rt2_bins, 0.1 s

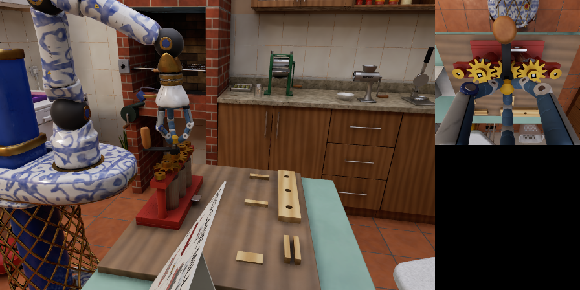R 418 -46 227, 2 0 -100, 49 87 1, 16, tips 0 -16 146, 13 8 146, -14 9 146. Base. Camera 688 -783 496, -18 92 -35, 98 20 1

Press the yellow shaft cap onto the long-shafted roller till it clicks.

0 128 128 126 128 128 128 253 128 128 128 128 128 128 128 128 128 128 128 128
